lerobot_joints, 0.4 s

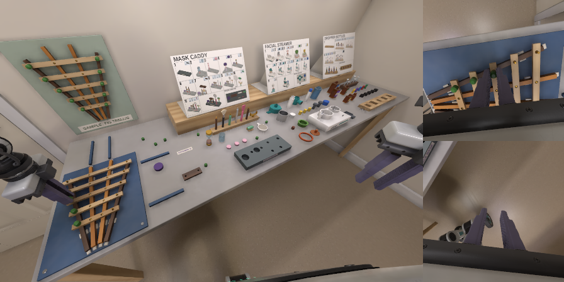R joints 74 103 -64 122 98 -96 -121, 290 -462 198, 1 0 -100, -62 -79 0, 30. L joints 85 77 -99 95 -92 76 -51, 422 464 54, 0 0 -100, 94 34 0, 14. Torso joints 353. Base. Head -7 45. Camera 151 -10 544, 70 -9 -71, -13 -99 0
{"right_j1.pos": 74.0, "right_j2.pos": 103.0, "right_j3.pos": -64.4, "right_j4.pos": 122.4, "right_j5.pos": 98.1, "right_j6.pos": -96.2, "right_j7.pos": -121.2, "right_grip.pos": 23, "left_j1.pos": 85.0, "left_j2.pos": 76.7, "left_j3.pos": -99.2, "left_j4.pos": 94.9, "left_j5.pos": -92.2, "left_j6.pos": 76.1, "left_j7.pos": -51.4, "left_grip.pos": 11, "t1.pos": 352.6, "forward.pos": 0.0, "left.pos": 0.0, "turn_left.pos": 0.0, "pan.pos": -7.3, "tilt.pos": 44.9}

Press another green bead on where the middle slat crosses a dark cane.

{"right_j1.pos": 74.0, "right_j2.pos": 103.0, "right_j3.pos": -64.4, "right_j4.pos": 122.4, "right_j5.pos": 98.1, "right_j6.pos": -96.2, "right_j7.pos": -121.2, "right_grip.pos": 23, "left_j1.pos": 84.1, "left_j2.pos": 76.4, "left_j3.pos": -99.5, "left_j4.pos": 94.5, "left_j5.pos": -92.4, "left_j6.pos": 74.9, "left_j7.pos": -51.4, "left_grip.pos": 0, "t1.pos": 352.5, "forward.pos": 0.2, "left.pos": 0.0, "turn_left.pos": 0.0, "pan.pos": -7.3, "tilt.pos": 44.9}
